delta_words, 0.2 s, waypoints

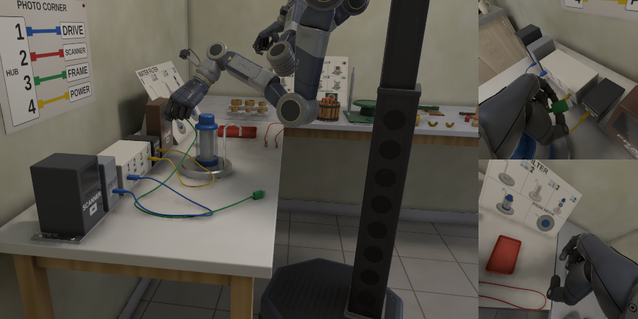R 114 124 1590, 0 100 0, -92 0 39, 17, tips 17 24 106, 17 70 107, 6 44 74, -10 40 66, -21 39 60. L -190 281 1129, -33 93 18, 46 0 89, 8, tips 18 -30 106, 18 -62 109, 6 -44 66, -10 -42 58, -22 -41 53. Base. Camera 433, 1 33 94, 100 -2 0

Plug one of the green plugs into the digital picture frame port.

R away 1 tipaway 0 close 1t500500500i500499500m500500499r501500500l499500500 L right 2 up 18 away 11 ccw 2 close 4t500499499i501505498m500500500r500500500l500500500 B500500500
